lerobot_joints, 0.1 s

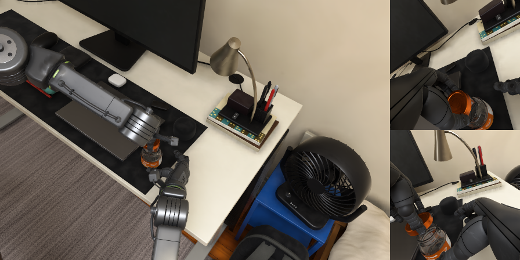R joints 10 34 -17 115 -137 44 -114, 538 -130 72, 24 83 -50, 96 -28 0, 79, tips 13 -6 104, 18 84 105, 3 85 105, -10 85 102, -24 85 87. L joints 104 -7 -116 76 75 -81 115, 556 -73 100, 0 0 -100, -87 -49 0, 42, tips 12 -13 104, 19 -67 105, 3 -68 105, -11 -63 102, -23 -62 92. Torso joints 628. Camera 133 -420 824, 56 30 -77, 57 -81 11
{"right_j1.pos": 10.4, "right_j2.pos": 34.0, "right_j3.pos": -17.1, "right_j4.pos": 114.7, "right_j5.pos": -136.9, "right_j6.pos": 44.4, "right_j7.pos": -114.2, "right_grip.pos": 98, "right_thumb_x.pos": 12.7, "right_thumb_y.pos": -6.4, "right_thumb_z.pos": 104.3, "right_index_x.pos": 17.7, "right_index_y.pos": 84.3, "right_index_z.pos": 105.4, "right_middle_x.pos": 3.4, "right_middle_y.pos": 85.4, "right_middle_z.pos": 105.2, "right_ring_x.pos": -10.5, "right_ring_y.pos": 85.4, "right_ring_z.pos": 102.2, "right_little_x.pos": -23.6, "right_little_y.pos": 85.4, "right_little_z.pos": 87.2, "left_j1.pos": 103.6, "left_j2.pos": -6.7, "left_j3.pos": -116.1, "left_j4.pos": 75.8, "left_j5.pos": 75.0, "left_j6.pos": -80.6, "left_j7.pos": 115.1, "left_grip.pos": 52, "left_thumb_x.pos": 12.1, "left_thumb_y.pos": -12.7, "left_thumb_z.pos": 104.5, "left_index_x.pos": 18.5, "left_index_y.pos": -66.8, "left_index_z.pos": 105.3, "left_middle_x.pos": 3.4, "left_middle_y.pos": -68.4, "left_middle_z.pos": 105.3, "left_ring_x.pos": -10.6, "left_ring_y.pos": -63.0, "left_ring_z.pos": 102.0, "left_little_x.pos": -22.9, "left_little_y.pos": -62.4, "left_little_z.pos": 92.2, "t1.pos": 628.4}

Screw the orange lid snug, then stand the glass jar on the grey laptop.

{"right_j1.pos": 12.3, "right_j2.pos": 28.2, "right_j3.pos": -21.4, "right_j4.pos": 110.7, "right_j5.pos": -142.8, "right_j6.pos": 43.1, "right_j7.pos": -114.3, "right_grip.pos": 85, "right_thumb_x.pos": 12.7, "right_thumb_y.pos": 3.6, "right_thumb_z.pos": 106.3, "right_index_x.pos": 17.7, "right_index_y.pos": 80.3, "right_index_z.pos": 106.4, "right_middle_x.pos": 3.4, "right_middle_y.pos": 83.4, "right_middle_z.pos": 105.2, "right_ring_x.pos": -10.5, "right_ring_y.pos": 83.1, "right_ring_z.pos": 102.3, "right_little_x.pos": -23.6, "right_little_y.pos": 82.5, "right_little_z.pos": 88.2, "left_j1.pos": 103.4, "left_j2.pos": -6.9, "left_j3.pos": -116.1, "left_j4.pos": 75.7, "left_j5.pos": 74.9, "left_j6.pos": -80.5, "left_j7.pos": 115.3, "left_grip.pos": 34, "left_thumb_x.pos": 13.6, "left_thumb_y.pos": -46.7, "left_thumb_z.pos": 93.5, "left_index_x.pos": 17.4, "left_index_y.pos": -47.2, "left_index_z.pos": 101.0, "left_middle_x.pos": 3.9, "left_middle_y.pos": -55.2, "left_middle_z.pos": 102.3, "left_ring_x.pos": -9.8, "left_ring_y.pos": -58.3, "left_ring_z.pos": 101.5, "left_little_x.pos": -22.9, "left_little_y.pos": -62.2, "left_little_z.pos": 92.2, "t1.pos": 628.5}
